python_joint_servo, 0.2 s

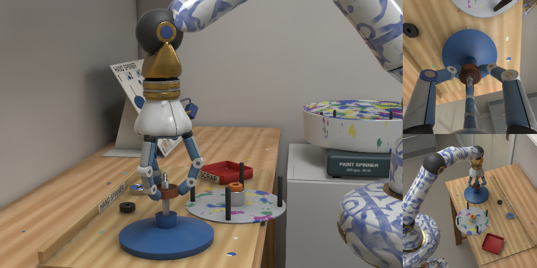R joints -2 32 20 89 -11 61 -99, 542 141 101, -1 1 -100, -56 83 1, 37, tips 0 -26 146, 23 13 145, -24 13 146. Torso joints 515. Camera 436 918 351, 6 -98 -20, -100 -5 -2
arm.servo_j([-0.035, 0.566, 0.345, 1.558, -0.200, 1.056, -1.734])
arm.gripper.move(0.037)
arm.move_thumb(0.000, -0.026, 0.146)
arm.move_index(0.023, 0.013, 0.145)
arm.move_middle(-0.024, 0.013, 0.146)
torso.move(0.515)

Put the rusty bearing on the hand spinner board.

arm.servo_j([-0.018, 0.535, 0.373, 1.514, -0.197, 1.134, -1.815])
arm.gripper.move(0.022)
arm.move_thumb(0.000, -0.013, 0.141)
arm.move_index(0.009, 0.005, 0.139)
arm.move_middle(-0.009, 0.005, 0.140)
